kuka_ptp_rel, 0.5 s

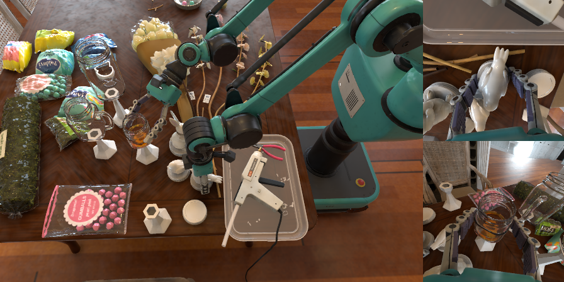R joints -18 68 130 44 40 128, 826 207 146, 58 67 -47, 75 -66 -1, 77. L joints 12 61 138 0 90 0, 648 308 18, 0 0 -100, -20 98 0, 70. Torso joints 160. Camera 633 635 789, -2 -51 -86, -100 3 1

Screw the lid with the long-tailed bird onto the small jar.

R: PTP_REL {A1 -0.04, A2 -0.11, A3 0.10, A4 -0.03, A5 -0.05, A6 0.01}
R: GRIP(67.1)
L: PTP_REL {A1 -0.10, A2 -4.66, A3 -3.22, A4 -0.17, A5 -0.39, A6 2.84}
L: GRIP(59.9)
